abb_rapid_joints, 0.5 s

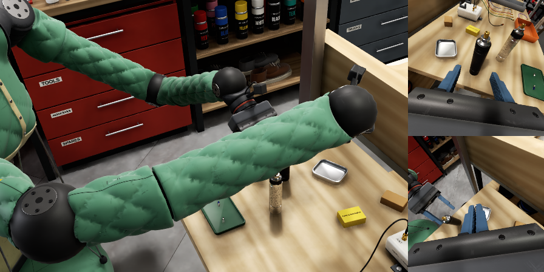R joints 89 21 -82 60 -55 69 -61, 1000 36 183, -5 73 -68, 100 7 0, 3. L joints 37 29 -32 109 -132 61 1, 860 77 56, 63 -59 -51, -69 -73 0, 62. Torso joints 551. Camera 971 -759 778, -25 74 -62, 96 25 -9
T_ROB_R: MoveAbsJ [88.6,20.8,-82.5,60.1,-55.0,69.2,-61.2], vmax, fine, tool0;
T_ROB_R: g_MoveTo 3.4;
T_ROB_L: MoveAbsJ [37.0,29.2,-32.4,109.4,-132.3,60.9,0.7], vmax, fine, tool0;
T_ROB_L: g_MoveTo 61.9;
Set_torso [550.6];

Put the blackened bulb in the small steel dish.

T_ROB_R: MoveAbsJ [88.6,20.8,-82.5,59.9,-55.0,69.3,-61.3], vmax, fine, tool0;
T_ROB_R: g_MoveTo 0.8;
T_ROB_L: MoveAbsJ [38.4,32.8,-29.7,115.1,-128.6,65.5,3.5], vmax, fine, tool0;
